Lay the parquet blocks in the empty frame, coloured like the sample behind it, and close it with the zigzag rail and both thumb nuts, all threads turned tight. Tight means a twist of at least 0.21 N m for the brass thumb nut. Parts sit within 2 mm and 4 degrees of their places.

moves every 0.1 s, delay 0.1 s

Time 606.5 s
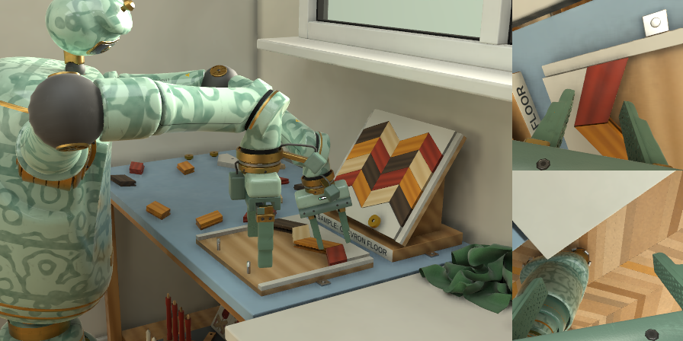C516 R501604497500600501515501401110e444540453 L540640594526597500403526500052e478561643

L473495533501515502500e492482545
L467501541500518502500
L466502542500518502500
L465502542501518502500
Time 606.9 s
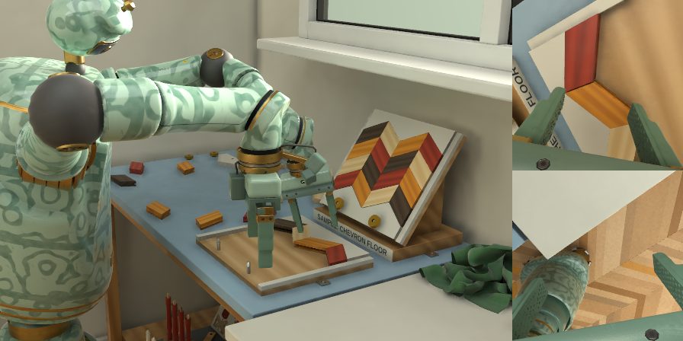C516 R501604497500600501515501401110e444540453 L531638606524597496405524518066e475555659

L465502541501519503500
L465503542501519503500
L464503542502518502500
L463503541502518502500
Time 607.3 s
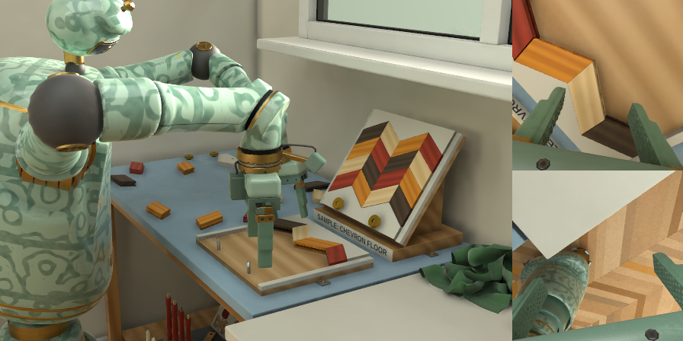C516 R501604497500600501515501401110e443540453 L515638624519598490413521544066e464555682

L463503541502519503500
L463503541502519503500
L463503541502518502500e460504533
L463503541502518502500e457507531
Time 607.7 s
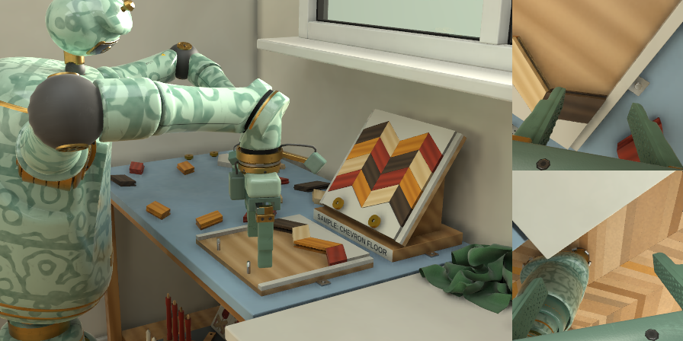C516 R501604497500600501515501401110e443540453 L499639641514598488428518567066e449558700

L462503541502519502500
L462503541502519502500e449519527
L462503541503519502500e448519522
L461503541503518502500
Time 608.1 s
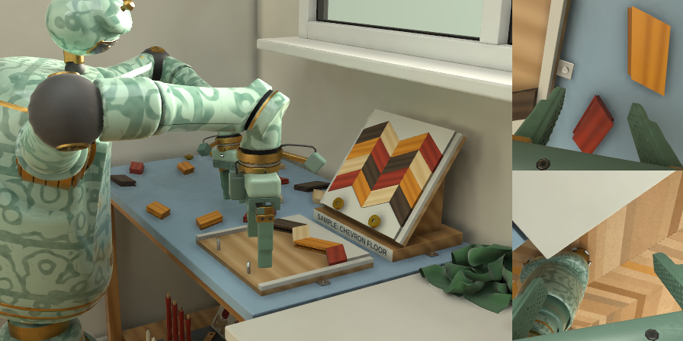C516 R501604497500600501515501401110e443540453 L481640661508599487452515586066e422565715

L460502540503518502500
L460502540503519502500
L460502539502519501500
L460501539502518501500
